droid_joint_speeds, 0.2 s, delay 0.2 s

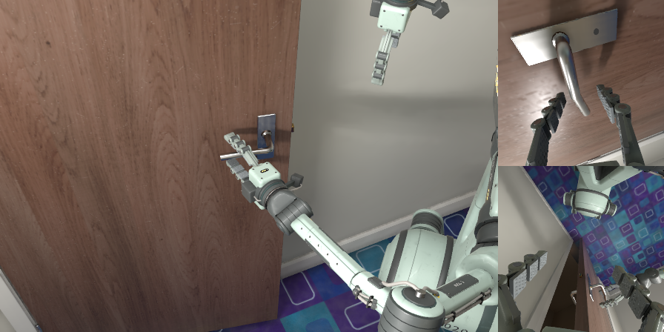R joints 163 11 -122 69 -22 109 -131, 406 -33 1223, 0 0 -100, 0 100 0, 116. L joints -39 128 33 113 -45 -13 -114, 677 142 1017, 79 -59 -16, -10 15 -98, 62. Torso joints 253. Camera 312 942 2020, 24 -59 -77, -93 -37 0

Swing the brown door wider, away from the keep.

[0.00, 0.00, 0.00, 0.00, 0.00, 0.00, 0.00, 0.00, 0.00, 0.00, 0.00, 0.00, 0.00, 0.00, 0.00, 0.97, 0.000]
